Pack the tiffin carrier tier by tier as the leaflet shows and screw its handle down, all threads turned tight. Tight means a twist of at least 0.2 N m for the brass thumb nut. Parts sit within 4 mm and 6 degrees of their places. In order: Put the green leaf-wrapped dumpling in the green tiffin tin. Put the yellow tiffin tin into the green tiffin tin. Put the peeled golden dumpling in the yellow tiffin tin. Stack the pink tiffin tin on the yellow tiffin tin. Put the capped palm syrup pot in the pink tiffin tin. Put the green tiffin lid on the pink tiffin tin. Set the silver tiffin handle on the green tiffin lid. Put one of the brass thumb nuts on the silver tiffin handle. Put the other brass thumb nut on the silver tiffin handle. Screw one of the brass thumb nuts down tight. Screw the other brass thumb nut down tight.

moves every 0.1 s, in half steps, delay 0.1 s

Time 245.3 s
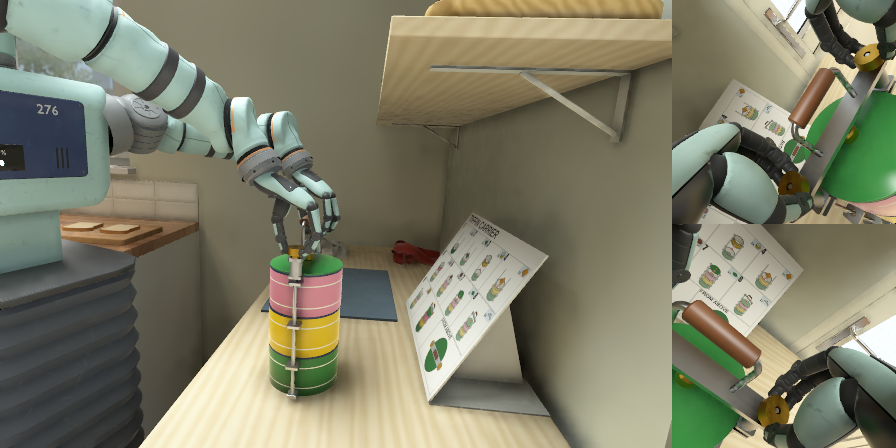C511 R486536385500600500594500466017t507525603i521554605m504554605e416465340 L491535421501600500412500547017t517475604i519445605m505446605e450499504

Ri497488496 L495496498500502500500
hold
L496496500500500500500t494478491i499512496
R498496501500492500500 L496496500500492500500
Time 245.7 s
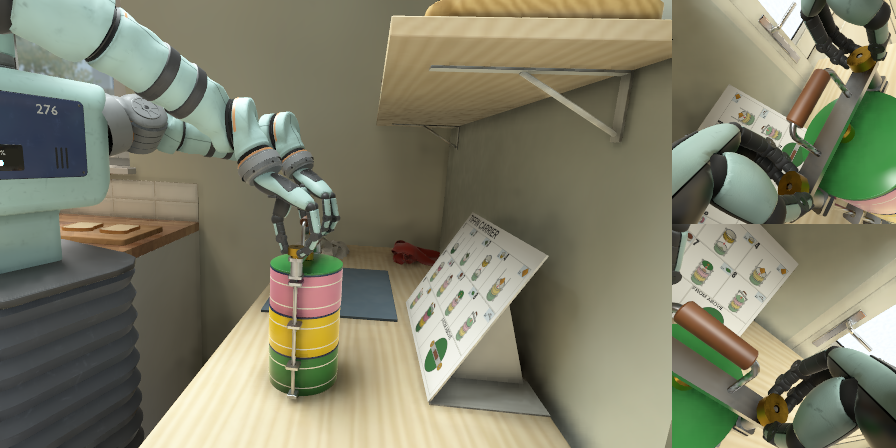C511 R486536385500600500593500464016t508526603i521555605m504553604e416464341 L491535421501600500413500549017t517475604i519445605m505446605e450499504

R498496501500482500500t510519494i497491497m501493497 L495496498500482500500t496483494i499509497m500509496
R497496499500478500500t503506498i499497499m500498499 L497496497500478500500t498494499i500503500m500503499
R496496500500478500500t499499500i501500500m500501500 L497496497500480500500t501500500i500499500m500500499
R496496501500486500500t498499500i500501500m500501500 L496496500500488500500t502501500i500498500m500499500
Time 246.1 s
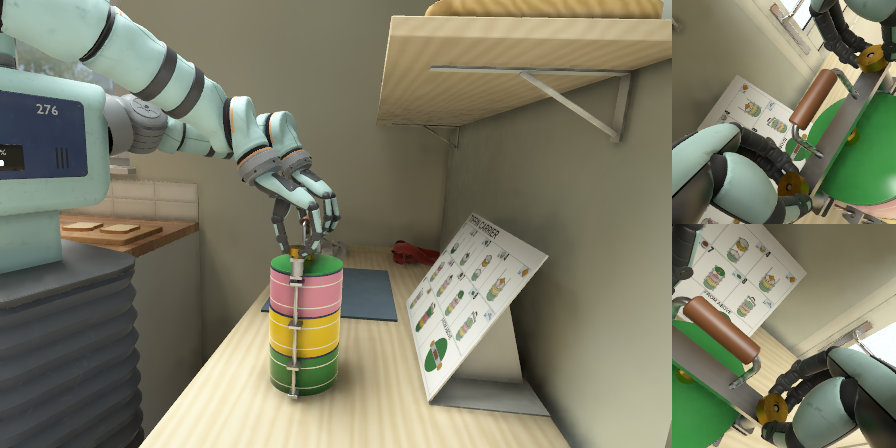C511 R486535385500600500597500474017t510525604i521556605m504553604e416465338 L491535421500600500408500539018t515476604i520445605m505445605e451499503

Rt498498500i500501500m500502500 Lt502501500i499498500m500499500
Rt499498500i500502500m500502500 Lt501502500i499497500m500498500
Rt501494500i500505500m500505500 Lt500505500i500495500m500495500
Rt503494500i499505500m501507500 Lt498505500m500494500
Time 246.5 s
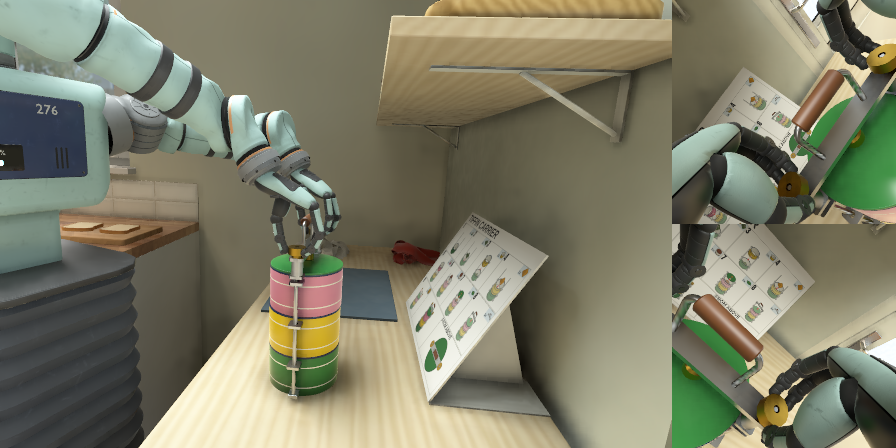C511 R486535385500600500598500480022t508523604i522558605m504556605e416466337 L491535421500600500406500534023t517478604i519443605m505443605e452499502

Ri499502500 Lt497504500m500496500
Rt503498501m501503501 Lt497502500
Ri499500500m501500501
Lt498500500
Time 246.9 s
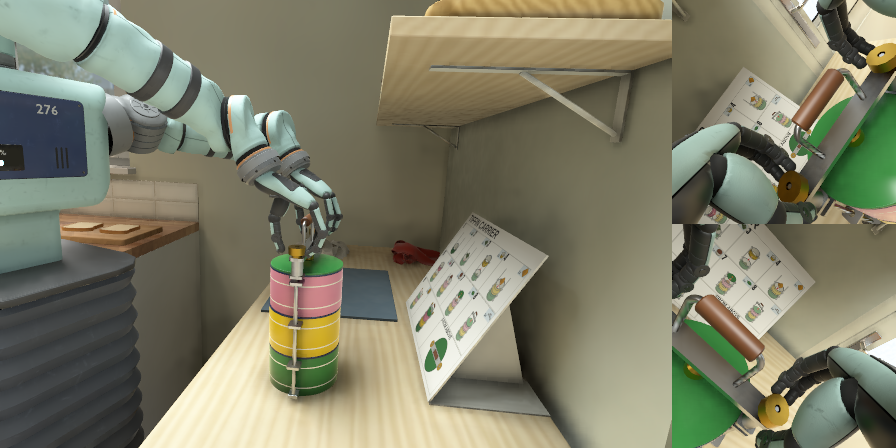C511 R486535385500600500598500480033t511517604i521561605m505563605e416466337 L491535421500600500406500534032t514483604i519439605m505438605e452499502

Rt501500500 L497496499
Lt499500500
hold
R496496500500492500500 L497496499500492500500
R496498500500454500500e494514462 L497498497501452502500
R497498497500420500500 L495498498501420502500
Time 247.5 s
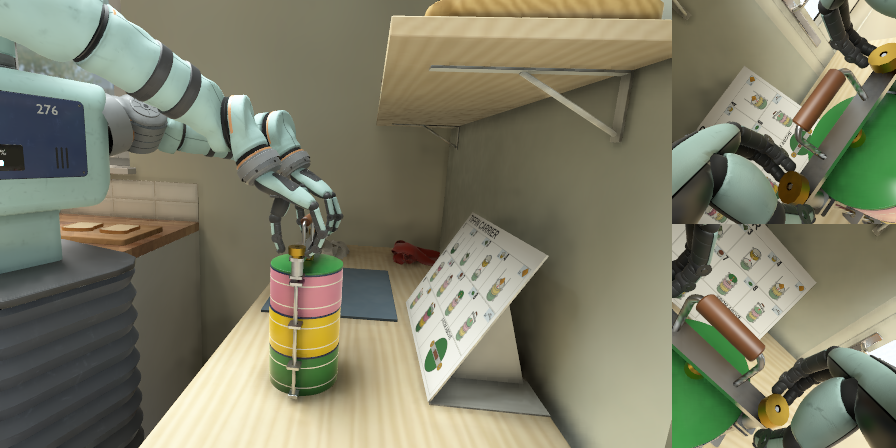C511 R486535386500600500598500482032t512517604i520562605m505562606e416466336 L491535422500600500405500531032t513483604i519438605m505438605e452498502

R498498494502440499500 L499494496501442497500
R499496496502478499500 L500494496501478497500
hold
hold
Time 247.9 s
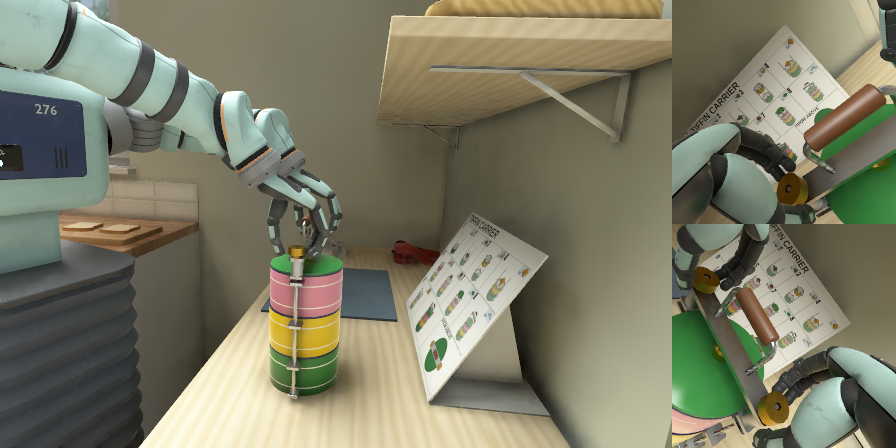C511 R486536385500600500598500521032t512517604i520562605m506562606e415470327 L492535421500600500400500493032t513483604i519438605m505438605e457497494

hold
R497498499t500503500i500498500m500497500 Lt500498500i501502500m500503500
Rt500508500i500492500m500494500 Lt500495500i501508500m500508500
Rt500505500i500490500 Li500509500m500505500
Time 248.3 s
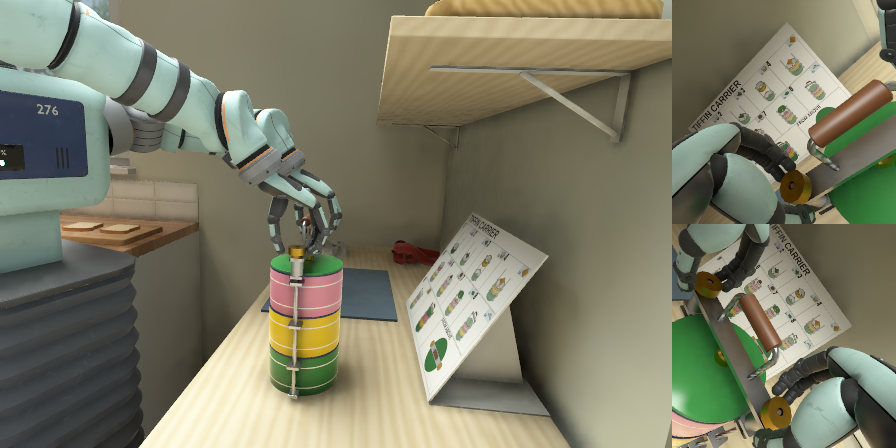C511 R486535386500600499598500521032t512517604i520561605m505561606e415470327 L491535422500600499400500492032t513483604i520439605m505438605e457497494

Rt500504500i500495500m500494500 Lt500496500i500505500m501505500
Rt500504500i500501500m500500499 Lt500499500i499500500m501505500
Rt501509498i499495498m500495498 Lt501491498i499504499m500505498
Rt502519494i498489497m499491496 Lt502480494i498510497m499508496
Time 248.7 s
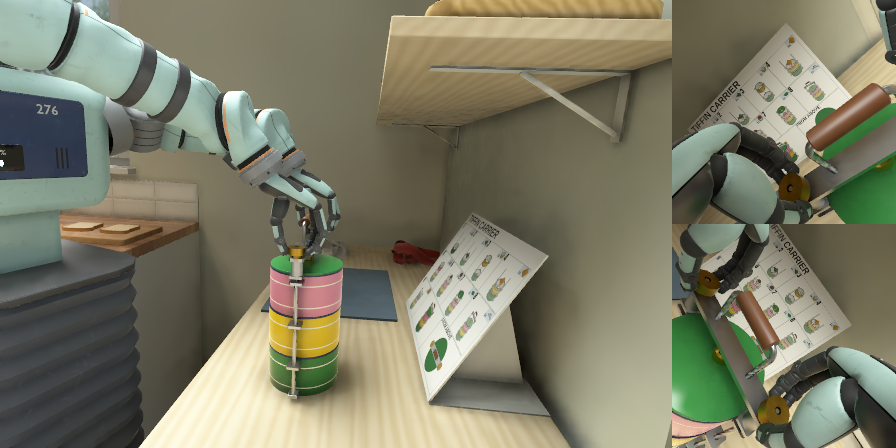C511 R486536386500600500598500521022t512522605i520557606m506557606e415470327 L492535421500600500400500492022t513479605i520445605m506445606e457497494

Rm499489496 Lt502480494i499511497m499508496
Rt502518494i498488497 L496496500502502499500t501482495i499510497
R497496499502512499500 L496496500502514499500t502482494i499511497m500508497
R497496499502526499500 L497496499500524500500
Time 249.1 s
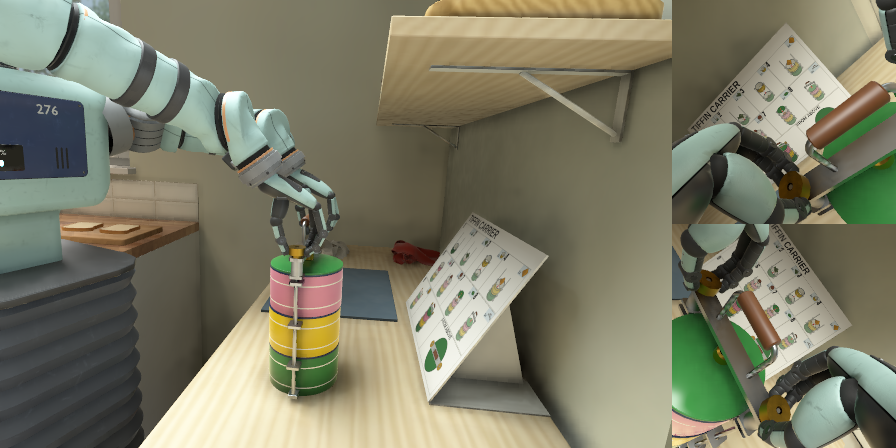C511 R486536386500600500598500521019t512525604i520556605m505556605e415470327 L491535422500600500400500493019t513477604i520445605m505446605e457497494

R496496500500530500500 L496496500500530500500t501481493i498512496m500509497
R496496500498530501500 L496496500500532500500t500478492i498514495m500510496
R496496500499532498500t505521492i498488496m500490496 L497496497500532500500t499476491i498516495m500510496
R496496500499532498500t506524491i498487496m500489496 L497496497500532500500t498475490i498517494m500510495
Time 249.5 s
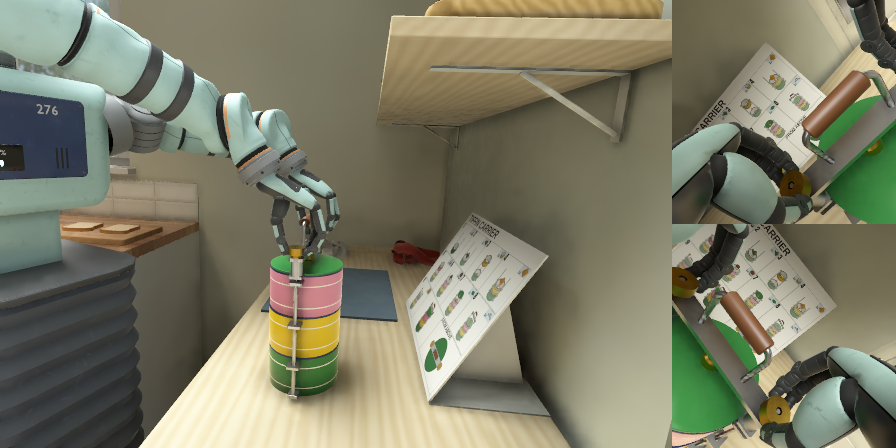C511 R486536386500600500600500500018t510524604i520555605m505555605e415468331 L492535422500600500401500514018t516476604i520444606m505447605e454498498

R497496497500532500500t508527489i498486495m500488495e505488535 L495496498500530500500
R497496499500532500500t510526489 L495496498500530500500
R496494500500530500500 L495496498498532501500
R496494500500528500500t512525490i497489496 L495496498498530501500
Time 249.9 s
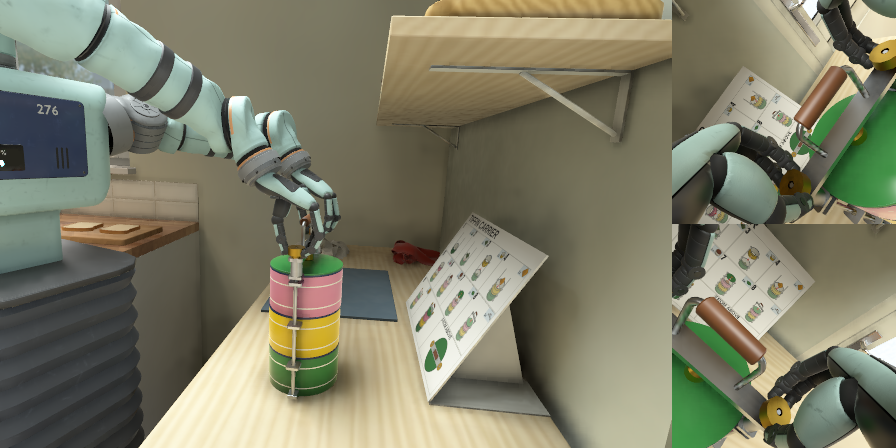C511 R486536386500600500597500476017t506525604i521553605m505555605e416465338 L492535422500600501407500536017t517476604i521445605m505448604e452498502

R497496499500518500500t513523491m499489495 L495496498500518500500t496476490
Rt514522492i497490497m499489496
R495494498500502500500t515521492i498491497m500490496 Lt495477490m500510496
Rm500491497
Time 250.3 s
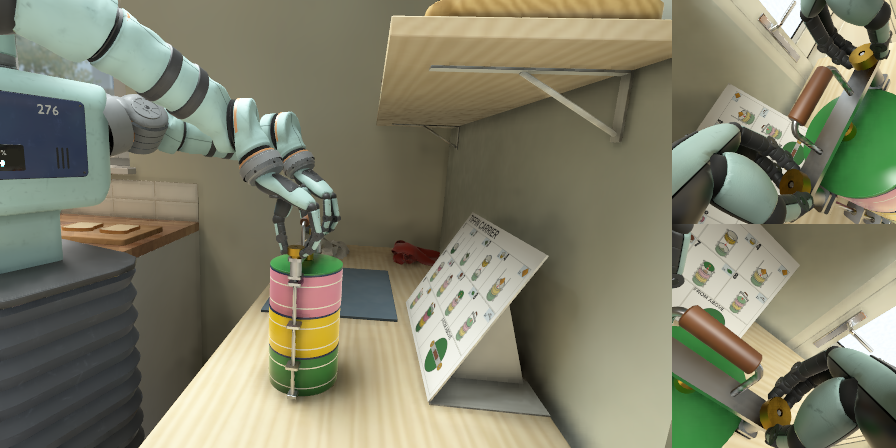C511 R486536386500600500593500464017t505525603i520553605m505555605e416464341 L492536422500600500413500549017t517475604i521445605m505448604e450498504

R497496499t515520493 Lt494477491
R498496501500492500500t515520493i498491497 L496496500500492500500
R498496501500482500500t512515496i498493498m500494498 L496496500500482500500t496483494i497512496m500508497
R497496499500478500500t504505499i499498499m500498499 L495496498500478500500t499494498i499504499m500503499
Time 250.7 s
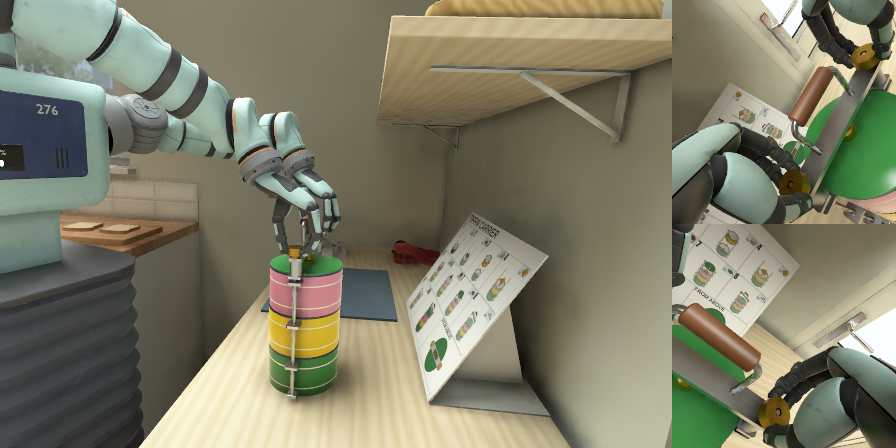C511 R486536386500600500594500466017t507524604i520553605m505554605e416464341 L492535422500600500411500546017t516475604i521445605m504447605e450498504

R497496499500480500500t498500500i500501500m500501500 L495496498500480500500t501500500i500499500m500500499
R498496501500488500500t498499500m500502500 L496496500500488500500t502501500m500499500
R496496501t499499500i500501500m500503500 Lt502501500i500498500m500499500
Rt500499499i500502500m500503500 L496496500500498500500t501501500i500498500m500498500
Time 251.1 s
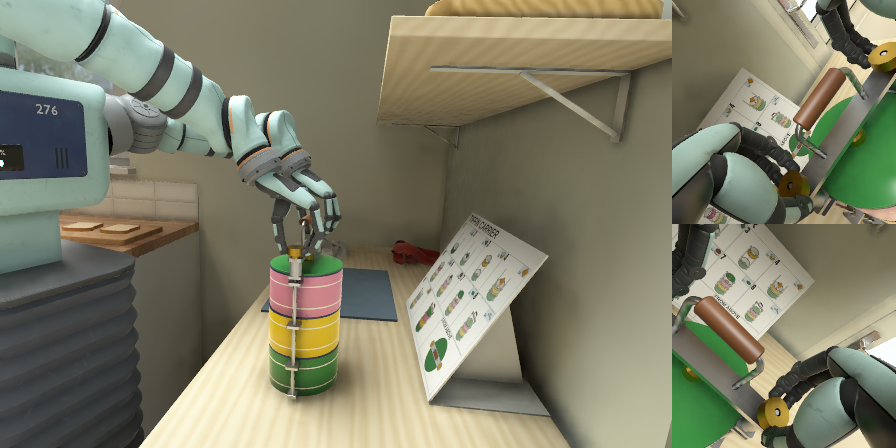C511 R486535386500600500598500480021t507522604i520555605m505555605e416466337 L492535421500600500406500534020t516477604i522443606m504446605e452498502

Rt501495499i500505500m500506500 Lt500505500i500495500m500495500
Rt504494500i500506500 Lt498506500i499495499m501493500
Rt505496501m500503500 Lt497504500m502494500
Li499499500m502497500
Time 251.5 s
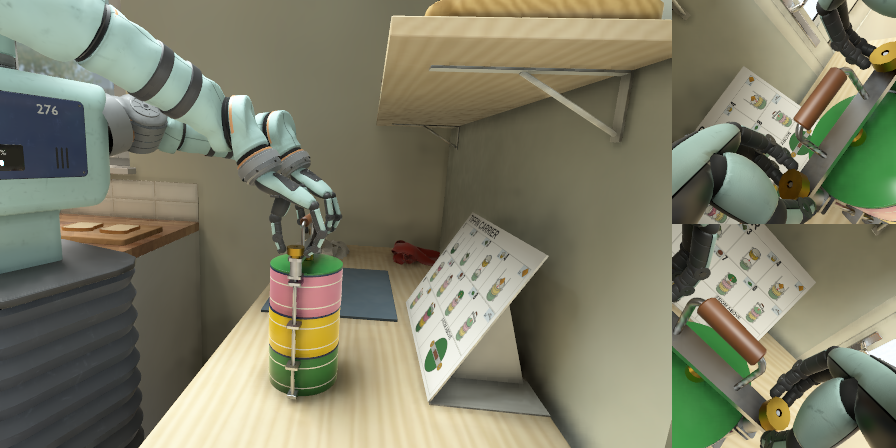C511 R486535386500600500598500480029t508518603i520559605m505561605e416466337 L491535422500600500406500533028t516481604i521439606m504441605e452498502

Rt503500501 Lt498501500
hold
hold
hold
R497498499500454500500 L497498499500454500500
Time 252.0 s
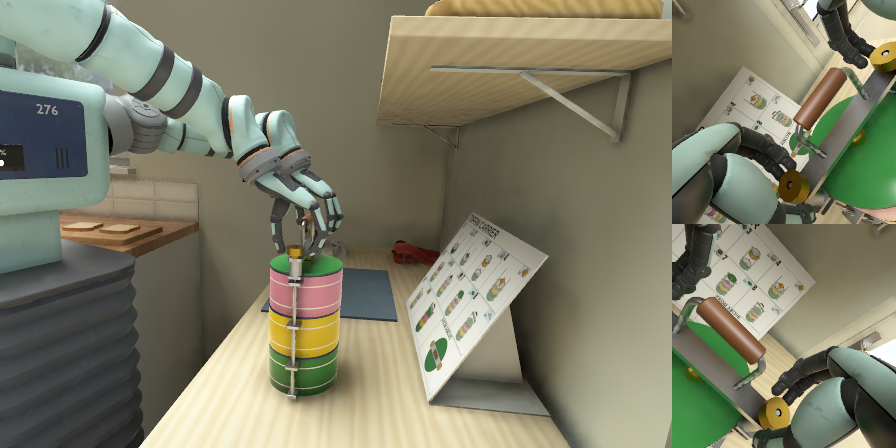C511 R486535386500600500598500480033t512516605i520561605m505561605e416466337 L491535422500600500406500533033t513483604i521438605m506438605e452498502

R497498499500416500500 L497498499500416500500
R495496493502440499500 L499494492501440497500
R495496491502478499500
hold
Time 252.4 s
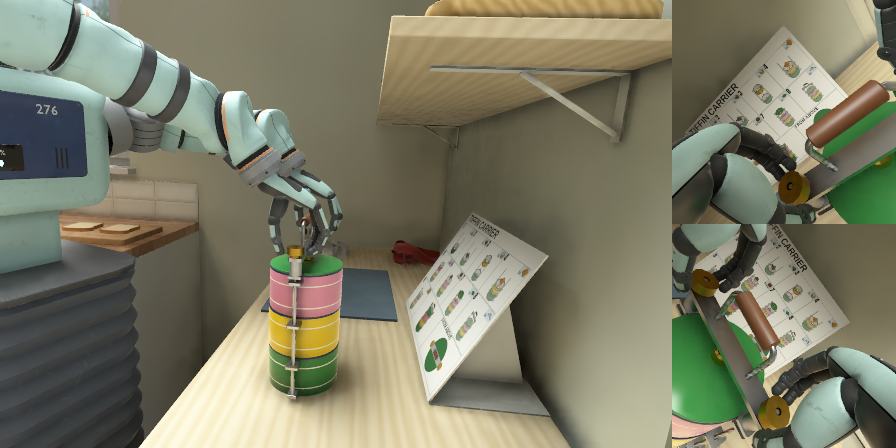C511 R486535385500600500598500520033t512516605i520561605m505561605e415470328 L492535421500600500400500494033t513483604i520438605m506438605e457497494

L495496504500500500500
L495496504
Rt500504500i500497500m500497500 Lt499498500i500504500m500502500
Rt500506500i500495500m500495500 Lt499493500i500506500m500508500
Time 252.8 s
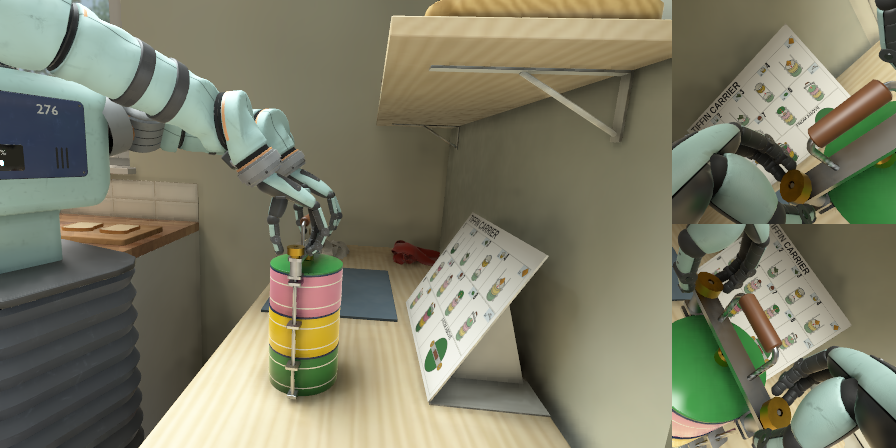C511 R485535386500600500598500521033t512517605i520561605m505561605e415471327 L491535422500600500400500493033t513483604i520438605m506438605e457496494

Rt500506500i500495500 Lt499490500m500510500
Rt500506500i500495500m500495500 Lt500497500i499506500m500505500
Rt500505500i500497500m500499500 Lt500501500m500502500
Rt501505498i499497499m500498499 Lt502491498i499505499m499504498
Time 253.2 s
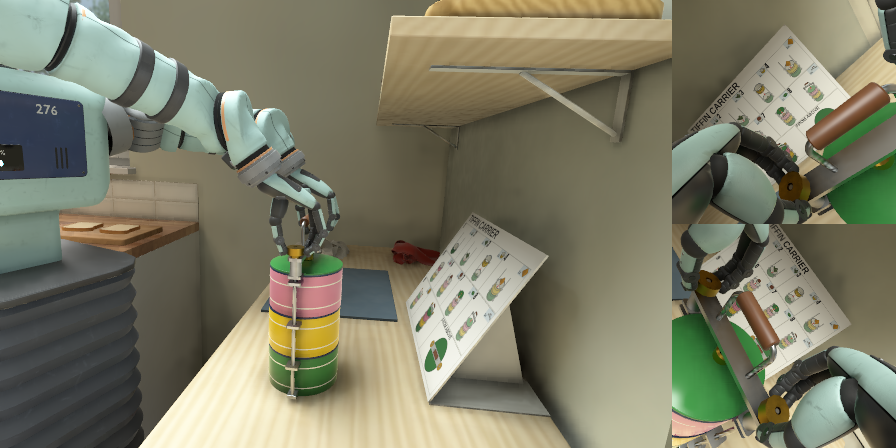C511 R486535385500600500598500521022t513522605i520557606m505557606e415471327 L492535421500600500400500494022t512479605i520444606m506444606e457496494

Rt502516495i499492498m500493497 Lt503480494i499509497m499509496
Rt503525490i498488496m499488495
R496496500499502498500t503527489i498487496m499487495 L497496499500502500500t502480494i499510497m500509497
R497496499499514498500t503527489i498486496m499486495e501486515 L497496499500512500500t503481494
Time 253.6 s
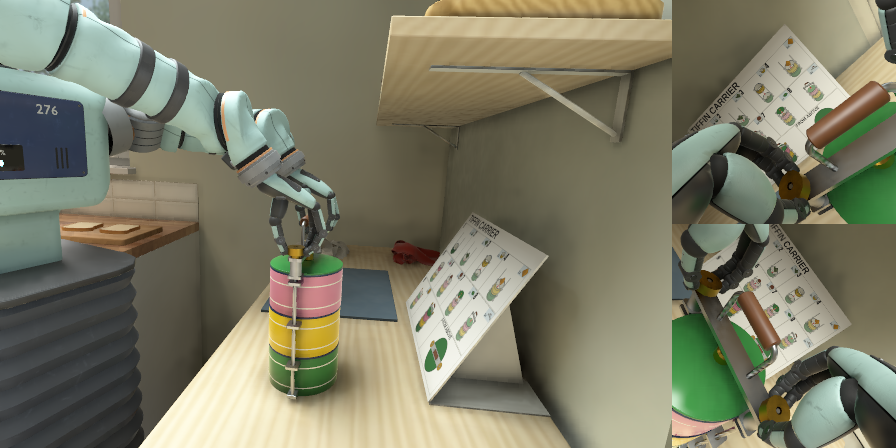C511 R485536386500600500598500520019t513525604i520555605m505556605e415471327 L492535421500600500400500494019t512477604i520445605m505446605e457497494

R497496499500526500500i498486495m500487495 L497496499500524500500i498510497
R498496501500530500500 L497496499500530500500e486516520
R497496499500530500500t505526489 L497496499500532500500t501481494
R497496497500532500500 L497496497500532500500
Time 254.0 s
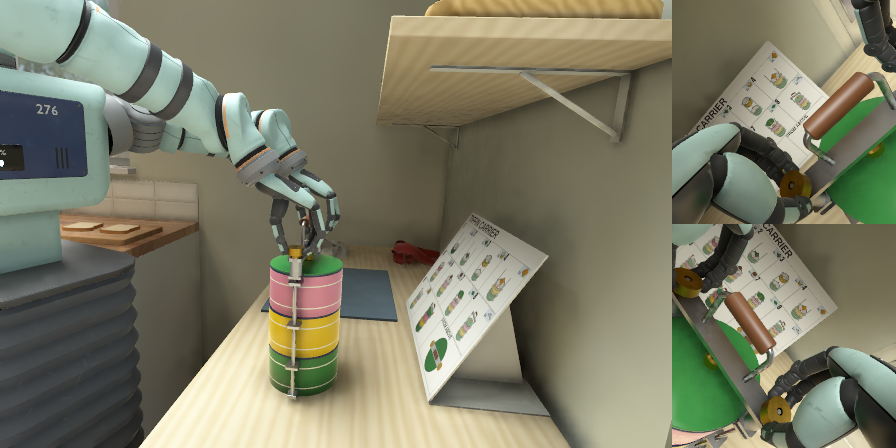C511 R486536386500600500600500502017t509525604i521554605m504555605e415468331 L492535422500600500401500512018t515477604i520445605m505447605e455498497

R497496497500532500500 L496496495500530500500t499478492i499512496m500508496
R497496497500532500500t510526489i497488496 L494496496499530498500t499476491i498514495m500509496
R496496500500530500500 L495498498500532500500t499474489i498516494m500510495
R496494500499530498500t512525490i497489496m500488495 L495498498500532500500
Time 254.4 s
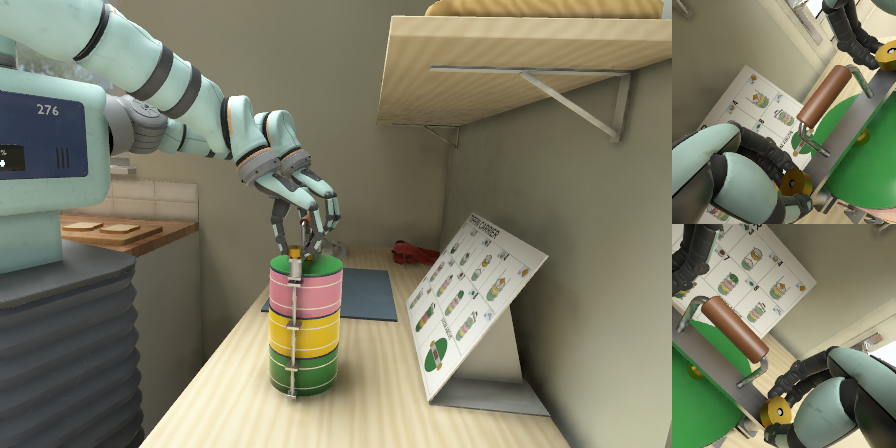C511 R486536386500600500598500478017t506525604i521553605m505555605e416465336 L492535422500600500406500535017t516475604i520444606m505448604e452499501

R497494499499530498500 L494496496500530500500t497475489m499509496
R497496499500520500500t514524491i497490497m500489495 L493496494498518501500i499518494
Rt515523491 L493496494498508501500
Lt495476490
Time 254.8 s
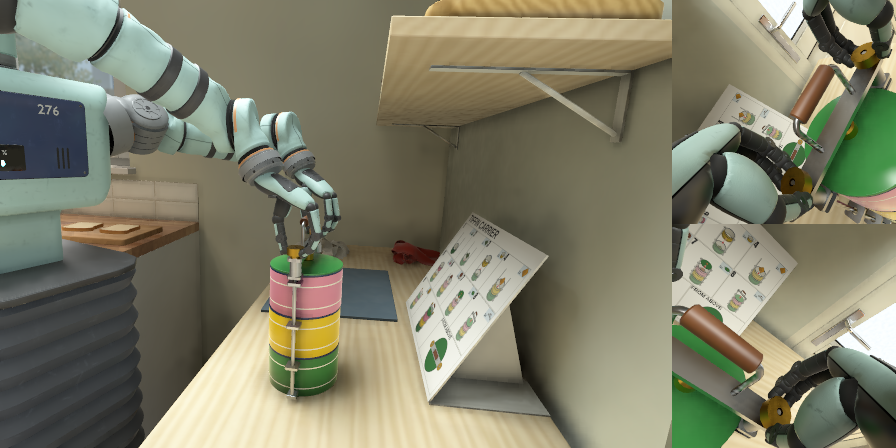C511 R486536386500600500593500462016t506525604i520553605m506555605e416464342 L492535422500600500413500550016t517475604i520443606m504449604e450499504

Rt516522492m499489496
R496496501500498500500t516522492i498490497m499490496 L492496497500498500500
R496496501500490500500t516522492 L493496498500490500500t495478491i496515495m501508497
R496496501500482500500t512517495i498493498m499493497 L494496496501484502500t496483494i497511496m501506497
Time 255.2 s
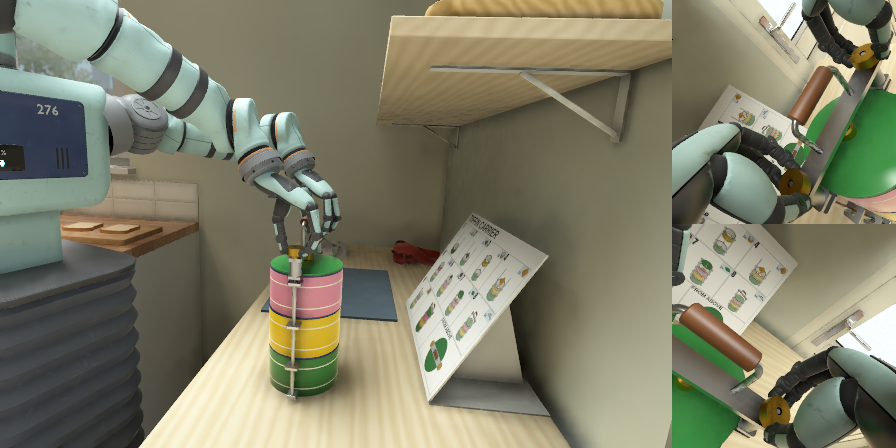C511 R486536385500600500593500464017t507525604i520554605m506555605e416464342 L492535422501600500412501548016t515475604i522444606m504448604e450499504

R496496501500480500500t504506499i499497499m500497499 L494496496501480502500t499494498i499504499m500502499
R496496501500480500500t499500500i500500499m500501500 L495496498500478500500t502501500i501500500m500501500
R498496501502486499500t499499500i500501500 Lt502501500i500499500m500500499
Rt499499500i500501500m500502500 L495496498500496500500t502502500i500498500m500499500
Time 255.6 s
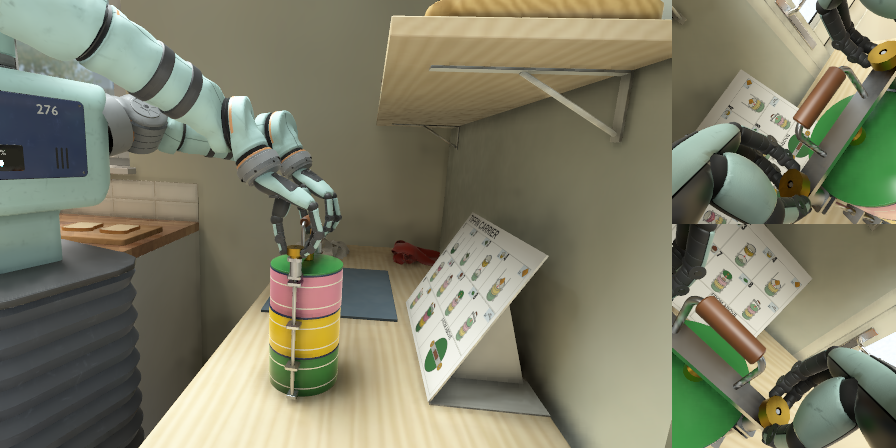C511 R486535385500600500598500478020t507523604i520555605m505556605e416465338 L492535421500600500406500535019t514476604i523443606m503447605e452499502

Rt500499499i500502500m500503500 Lt501502500i500498500m500498500
Rt501494499i500505500m500506500 Lt500506500i500495500m500494500
Rt505493500i500505500m500506500 Lt499505500i499495499m501493500
Rt505494500m500503500 Lt498504501i498497500m501492500
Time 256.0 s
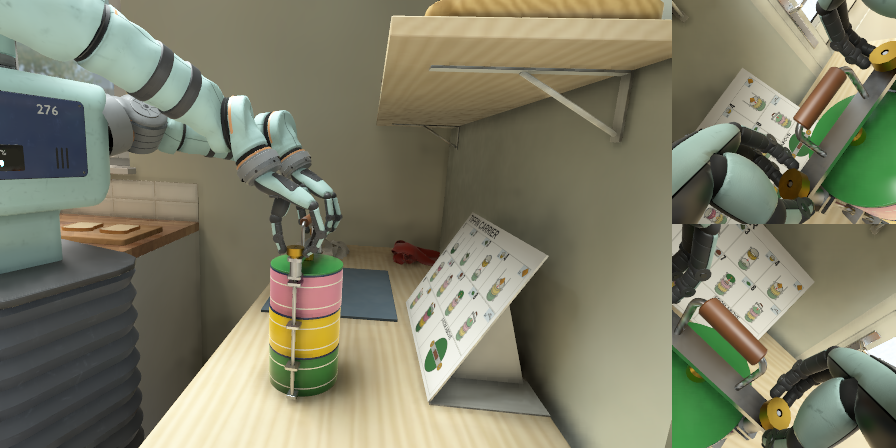C511 R486535386500600500598500479027t507520604i520558605m505560605e416465337 L492535421500600500406500535027t515480604i522439606m503443605e452499502

Rt505498501i500502500 Li498500500m502497501
Lt498501500m501499500
Lm501501500
Rt501501500
hold
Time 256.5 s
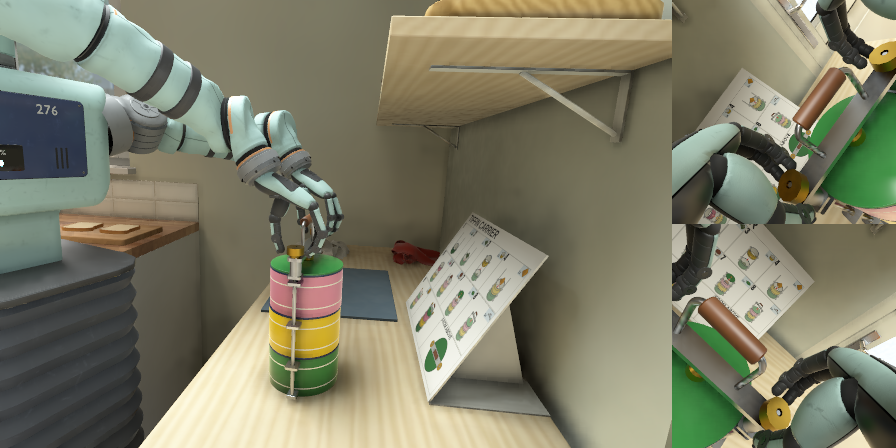C511 R486535386500600500598500479033t512516604i520561605m505562605e416465337 L492535421500600500406500535032t513483604i520438605m505438605e452499502

hold
R496498500500456500500 L496496500500514500500
R496498500500418500500 L497496499500528500500
R496496495500440500500 L498496494500520500500
R498496494500478500500 L498496494
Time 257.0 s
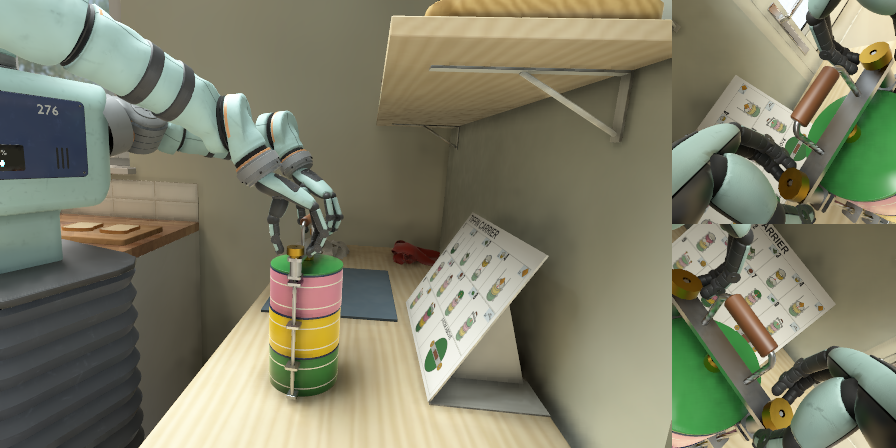C511 R485536386500600500600500510033t513517604i520561605m505562605e415469329 L492535422500600500410500544032t513483604i520438605m505438605e451499503

hold
hold
hold
Rt500502500i500498500m500498500 Lt500498500i500504500m500503500
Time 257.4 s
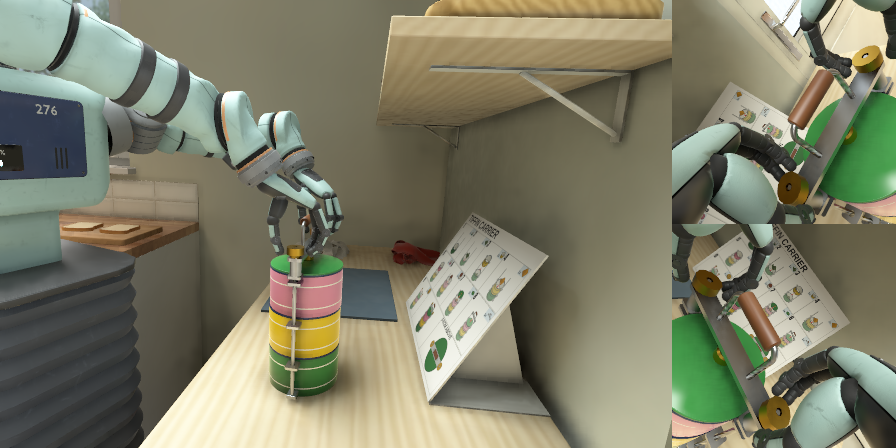C511 R486536386500600500598500519033t513517604i520561605m505562605e415470328 L492535421500600500412500547032t513483604i520438605m505438605e451499503

Rt500508500i500492500m500492500 Lt500492500i500506500m500508500
Rt500503500i500499500m500499500 Lt500490500m500505500
Rt501512498i499495499m500495499 Lt500496500i500506500m500505500
Rt500499500i500497500m500497500 Lt500501500i500504500m500501500
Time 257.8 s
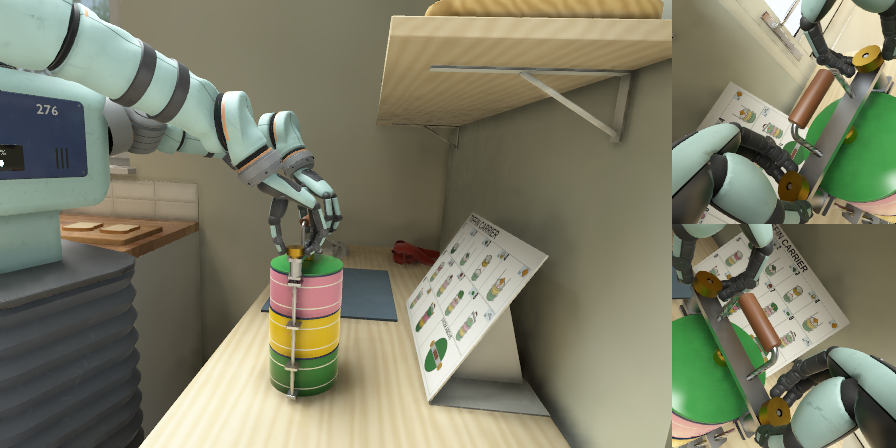C511 R486535386500600500598500519024t513521604i520557605m505557605e415471327 L492535421500600500412500547023t513478604i520443606m505443606e451499503

Lt501491497i499506498m500506498
Rt500504499i500499500m500499500 Lt502479493i498510496m500511495
R496496500t502517495i499496498m500495497 Lt503472489i497513495m499515494
Rt503528490i498491496m499490495 Lt502480493i498509497m499511496
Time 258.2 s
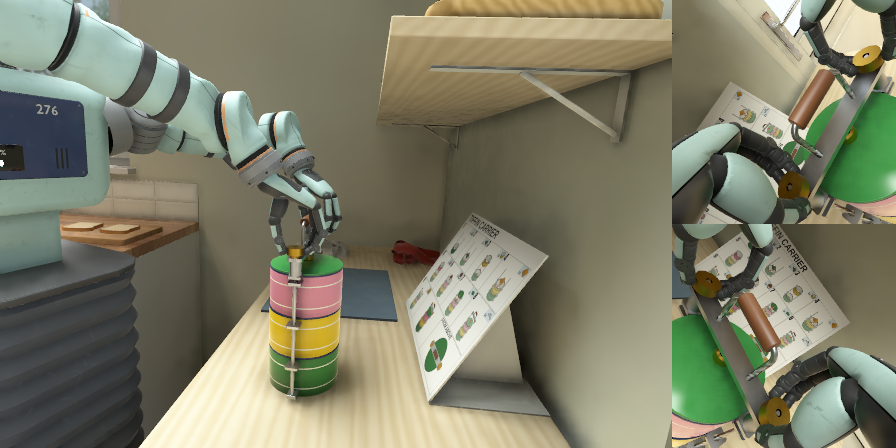C511 R486535386500600500598500519022t513521604i520555605m505556605e415470327 L492535421500600500412500547019t513476604i520445605m505444605e451499503

Rt503528489i498489496m499488495 Lt502482494m499510496
R497496499502502499500i498488496m499486494 Lt502480493i499510497m500511496
R497496499502514499500i499487496 L498496501500502500500t503477491i499512496m500513495
R497496499500526500500e501482521 Lt503474489i498513496m500514494
